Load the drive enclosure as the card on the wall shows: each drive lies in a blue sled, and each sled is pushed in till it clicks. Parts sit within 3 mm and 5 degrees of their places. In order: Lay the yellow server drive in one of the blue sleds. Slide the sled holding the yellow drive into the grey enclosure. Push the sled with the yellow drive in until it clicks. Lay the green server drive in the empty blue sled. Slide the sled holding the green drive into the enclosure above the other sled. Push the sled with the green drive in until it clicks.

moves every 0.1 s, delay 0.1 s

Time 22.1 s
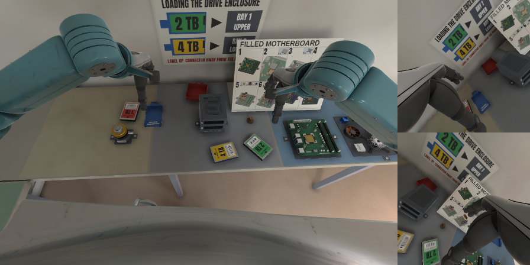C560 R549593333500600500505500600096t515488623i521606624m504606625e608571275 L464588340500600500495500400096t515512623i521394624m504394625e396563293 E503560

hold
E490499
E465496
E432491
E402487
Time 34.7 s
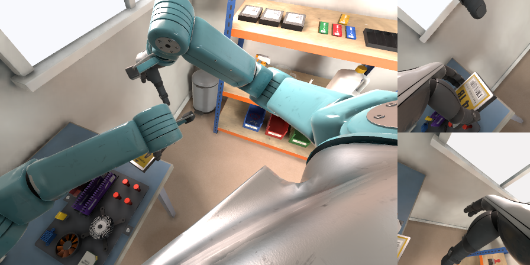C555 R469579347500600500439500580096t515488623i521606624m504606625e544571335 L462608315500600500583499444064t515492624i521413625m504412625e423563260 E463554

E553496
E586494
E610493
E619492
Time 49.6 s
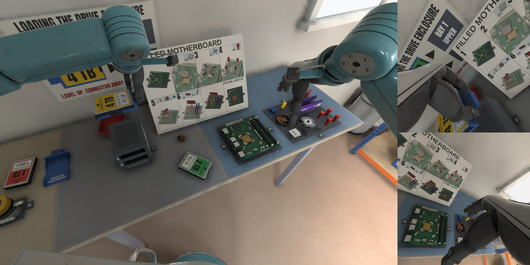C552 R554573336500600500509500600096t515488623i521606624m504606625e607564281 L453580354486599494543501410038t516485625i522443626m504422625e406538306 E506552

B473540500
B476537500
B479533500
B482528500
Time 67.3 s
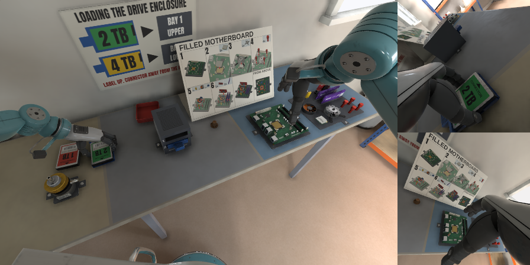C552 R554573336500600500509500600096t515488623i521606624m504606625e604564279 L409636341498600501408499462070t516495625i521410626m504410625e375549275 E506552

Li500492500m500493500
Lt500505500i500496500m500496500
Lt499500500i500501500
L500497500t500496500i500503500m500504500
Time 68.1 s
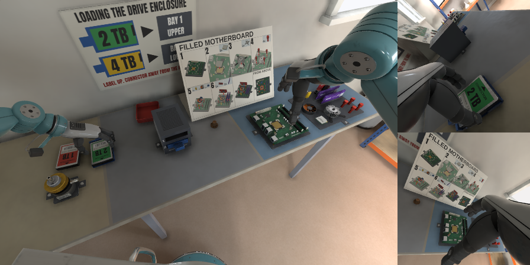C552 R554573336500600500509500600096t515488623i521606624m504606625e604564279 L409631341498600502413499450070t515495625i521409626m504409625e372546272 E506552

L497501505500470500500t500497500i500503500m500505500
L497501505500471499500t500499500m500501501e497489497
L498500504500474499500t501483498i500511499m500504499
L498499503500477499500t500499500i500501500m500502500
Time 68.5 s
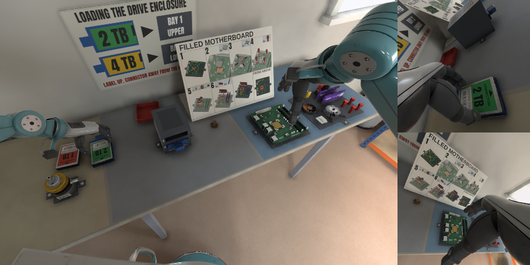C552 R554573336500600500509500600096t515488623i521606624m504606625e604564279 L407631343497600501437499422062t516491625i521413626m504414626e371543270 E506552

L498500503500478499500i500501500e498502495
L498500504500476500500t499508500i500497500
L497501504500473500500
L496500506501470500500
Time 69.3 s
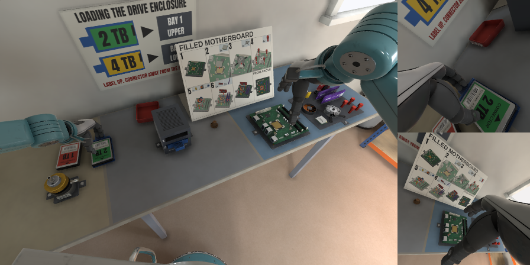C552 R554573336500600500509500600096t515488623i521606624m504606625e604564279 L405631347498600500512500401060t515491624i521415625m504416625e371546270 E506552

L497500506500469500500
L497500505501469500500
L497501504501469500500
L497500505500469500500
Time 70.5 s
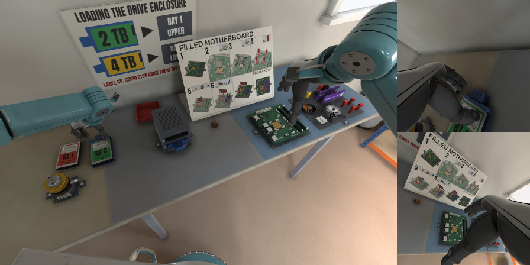C552 R554573336500600500509500600096t515488623i521606624m504606625e604564279 L401631353500600500600500494060t515491624i521415625m504416625e391557292 E506552

L497501505500470500500
L498500505500475500500
L499500503500481500500
L499500501500489501500
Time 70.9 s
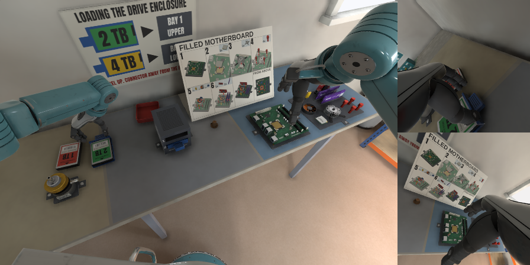C552 R554573336500600500509500600096t515488623i521606624m504606625e603564279 L400631355500600500594500533060t515491624i521415625m504416625e401559298 E506552

L499500500500496501500
hold
hold
L500506501
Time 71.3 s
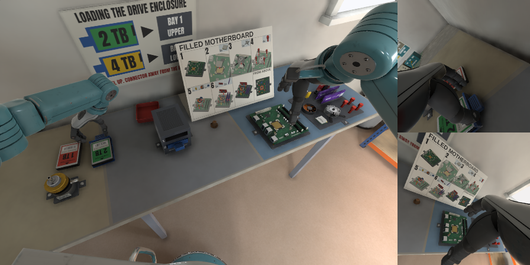C552 R554573336500600500509500600096t515488623i521606624m504606625e604564279 L400631355499600500592501540060t515491624i521415625m504416625e404560300 E506552

L500511501500500499500t500496500i500503500m500503500
L500513500t500494500i500505500m500505500
L500511499t500494500i500505500m500505500
Lt500495500i500505500m500505500
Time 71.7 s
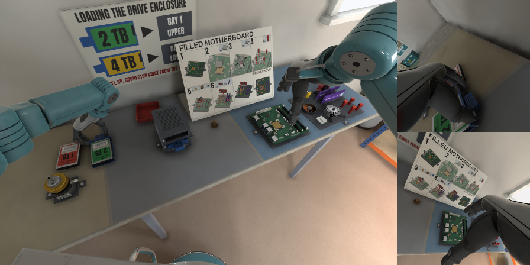C552 R554573336500600500509500600096t515488623i521606624m504606625e604564279 L400635355500600500592500540053t515487624i521419625m504419625e405561300 E506552

L500502499t500501500i500505500m500500499
Li500505500
Li500505500
Li500505500m500500501
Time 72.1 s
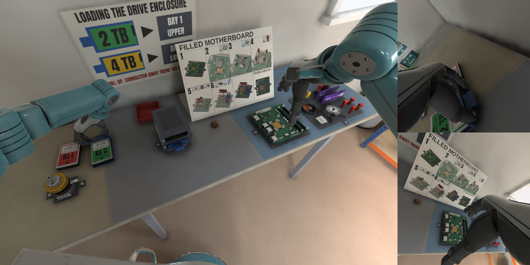C552 R554573336500600500509500600096t515488623i521606624m504606625e604564279 L400636355500600500592500540050t515488624i521426626m504419625e406562300 E506552

Li500505500m500499501
Li500506500
Li500506500
Li500506500
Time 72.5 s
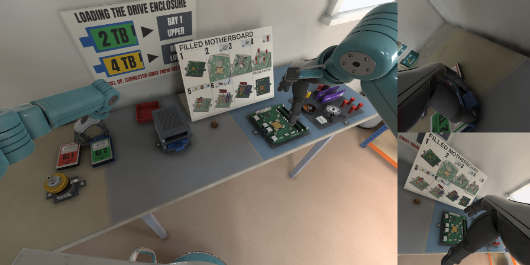C552 R554573336500600500509500600096t515488623i521606624m504606625e604564279 L400636355500600500592500540047t515488624i521433626m504418626e406562300 E506552

Li500506500
Li500506500
Li500506500
Li500506500
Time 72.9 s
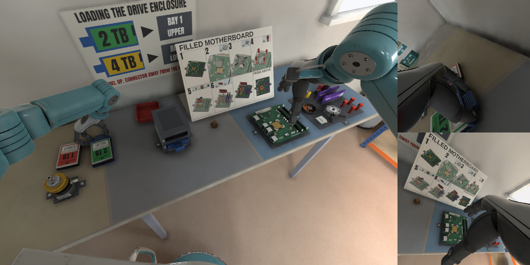C552 R554573336500600500509500600096t515488623i521606624m504606625e604564279 L400636355500600500592500540044t515488624i521439626m504418626e405562300 E506552

hold
Lt501483498i499510496m500506499
Lt502467493i499518491m500511497
Lt504456486i498525486m500514496
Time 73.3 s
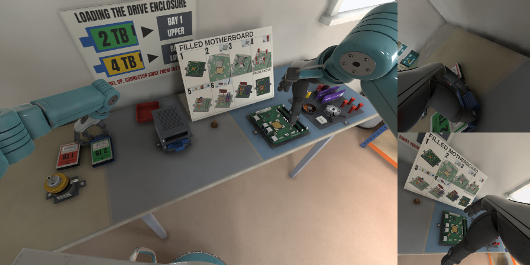C552 R554573336500600500509500600096t515488623i521606624m504606625e604564279 L400636355500600500592500540039t515486624i521442625m504421625e406562300 E506552

L500500500t504458487
Lt504457486i497527487m500514497
hold
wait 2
L500495501494500498500
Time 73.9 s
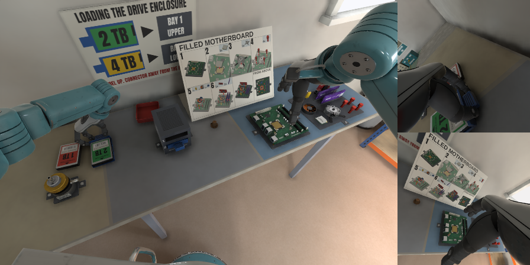C552 R554573336500600500509500600096t515488623i521606624m504606625e604564279 L400636355500600500592500540038t515485624i521443626m504421625e406562300 E506552

L500488502489501496500
L504477500490505496500
L510468496494509497500
L518462490497516499500
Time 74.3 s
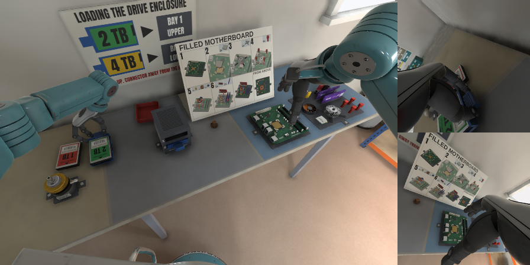C552 R554573336500600500509500600096t515488623i521606624m504606625e603564279 L401630354504599488594500535038t515485624i521443626m504421625e408560302 E506552

L526461485498522500500e472481490
L533471480499527500500e476481491
L536484477499530499500e482483493
L538495475499531499500e489491495
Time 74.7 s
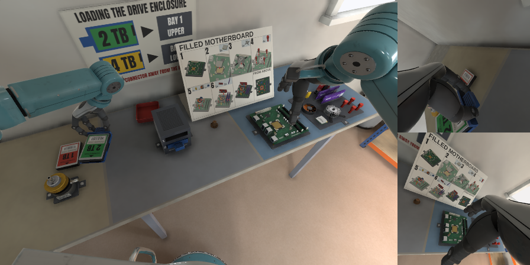C552 R554573336500600500509500600096t515488623i521606624m504606625e604564279 L413616348500599486600501502038t515485624i521443626m504421625e397553298 E506552

L538499475499531500500e494497496
L538500475499531500500e497500498
L538500475499531500500
L538500475499531499500
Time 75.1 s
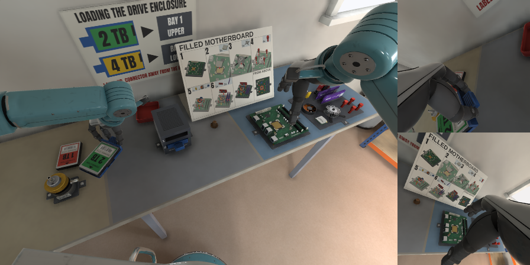C552 R554573336500600500509500600096t515488623i521606624m504606625e604564279 L429616337493599488590501457038t515485624i521443626m504421625e394550297 E506552

L538499476499531499500
L537499477499530500500e507500505
L537500478499530500500e509500506
L536500480499531500500e510498507
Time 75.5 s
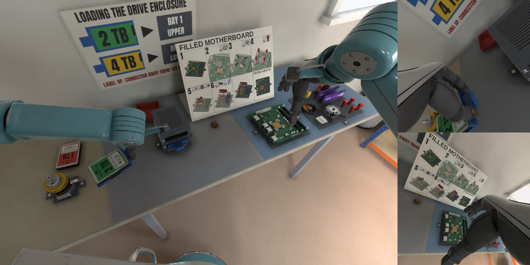C552 R554573336500600500509500600096t515488623i521606624m504606625e604564279 L444616327488599492562501421038t515485624i521443626m504421625e395551298 E506552

L535500480499531500500
L534499482499531500500
L533499484500531500500
L532499485500530500500e510496507
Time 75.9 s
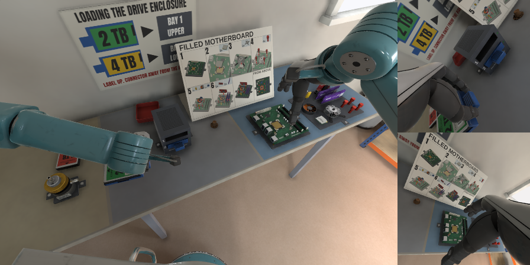C552 R554573336500600500509500600096t515488623i521606624m504606625e604564279 L459616319486599498520500402038t515485624i521443626m504421625e399551300 E506552

L532499486499530501500e510496507
L532499488499531501500e507499504
L531499488500531500500e505499503
L530500488500531500500e506495504
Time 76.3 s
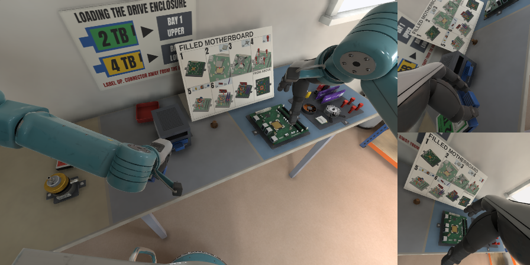C552 R554573336500600500509500600096t515488623i521606624m504606625e604564279 L475616313486599505469500405038t515485624i521443626m504421625e404550303 E506552

L531499489500531500500e508493506
L531499489500531500500e509491506
L530500490500531500500e509490506
L527500497500531500500t503457486m501515496e508488505
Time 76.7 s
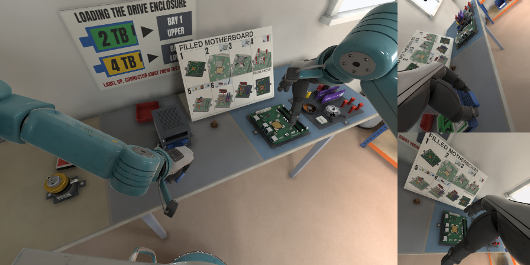C552 R554573336500600500509500600096t515488623i521606624m504606625e604564279 L488616309490599511429501429038t515485624i521443626m504421625e408547305 E506552

L522501505499529500500e505484505
L514502515500524500500e502481504
L505503521500517500500
L500501516500508500500
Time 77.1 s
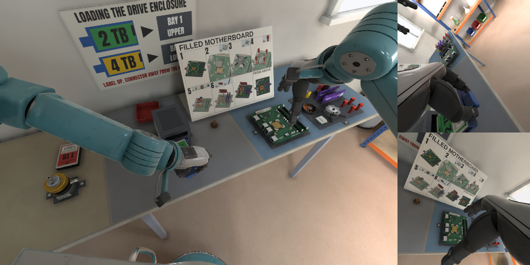C552 R554573336500600500509500600096t515488623i521606624m504606625e603564279 L495617314494599514409500459038t515485624i521443626m504421626e409540307 E506552

hold
hold
hold
L500500501
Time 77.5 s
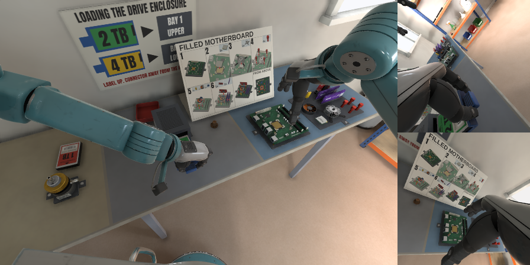C552 R554573336500600500509500600096t515488623i521606624m504606625e604564279 L495617316494599513408500460038t515485624i521443626m504421626e408539307 E506552

L500501502501499501500
L499501504
L499500505501499501500
L498500505
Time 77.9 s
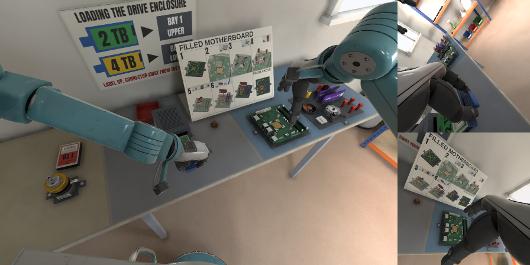C552 R554573336500600500509500600096t515488623i521606624m504606625e604564279 L494618317494599514409500459038t515485624i521443626m504421626e409539307 E506552

L498500505
L497499505
L497499505
L498499504
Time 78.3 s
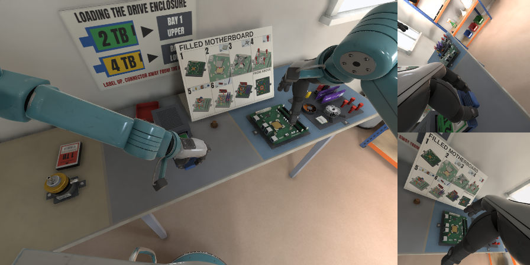C552 R554573336500600500509500600096t515488623i521606624m504606625e604564279 L493618319493599514409500459038t515485624i521443626m504421626e408539307 E506552

hold
hold
hold
L496499509
L492499518
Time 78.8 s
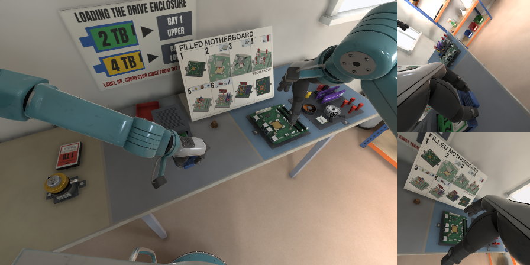C552 R554573336500600500509500600096t515488623i521606624m504606625e604564279 L493618320493599514409500459038t515485624i521443626m504421626e408539307 E506552

L490499525
L489499526
L488499527
L488500527t503467492i498520491m500511497e500488500
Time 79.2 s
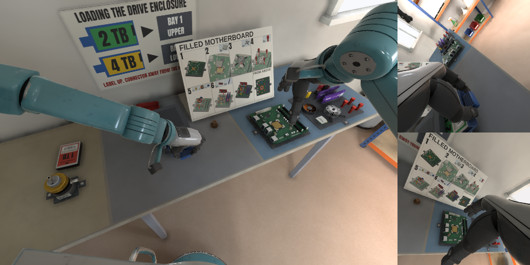C552 R554573336500600500509500600096t515488623i521606624m504606625e604564279 L489618329493599514409499459038t515485624i521443626m504421626e406535306 E506552

L490500525t501488498i499507497m500504499e502488501
L492499521t500501500i501500500m500499500e505490502
L495499512t501501500i503499500e503494501
Lt501501500i501498500m500498500e500498500
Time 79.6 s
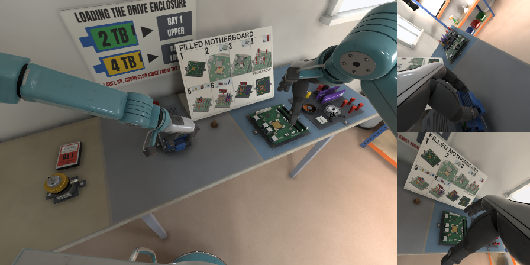C552 R554573336500600500509500600096t515488623i521606624m504606625e604564279 L485618339493599514409500459040t514487624i520442626m504420626e407531307 E506552

L499500500t500501500i501498500m500497500
L500500500t500503500i501493500m500494500
Lt500506500i500482500m500490500
L501500498t501504500i500478500
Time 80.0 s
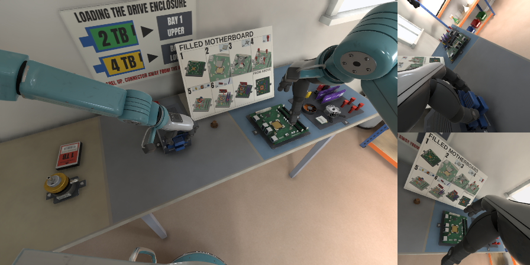C552 R554573336500600500509500600096t515488623i521606624m504606625e604564279 L484617341493599514409500459046t515489624i521438626m504416626e407530306 E506552

L503501491t501500500m500497500
L504501483501500500500m500501500
L500501477505501502500t500498500m500503500
L495501475508501503500m500504500
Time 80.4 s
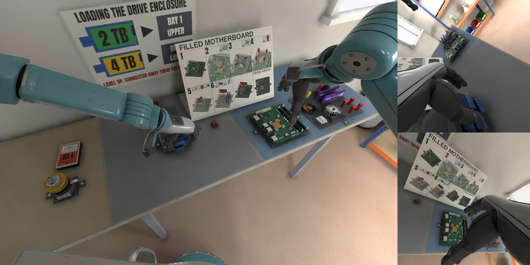C552 R554573336500600500509500600096t515488623i521606624m504606625e604564279 L485618337493599515409500459063t515491624i521417626m504410626e406532306 E506552

L488500479507501502500t500499500m500505500
L483500484504501501500m500505500
L482500492
L485501499500500501500e490493494
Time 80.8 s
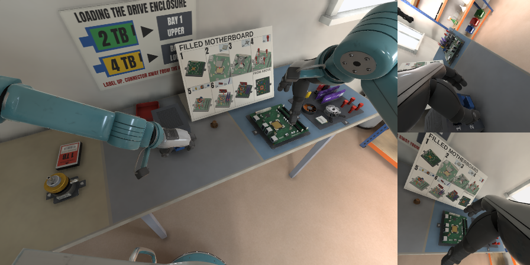C552 R554573336500600500509500600096t515488623i521606624m504606625e604564279 L480618328490596525408501460059t515490624i521417626m504416626e397537301 E506552

L490500507e497492498
L493500512
L494500513
L493500514
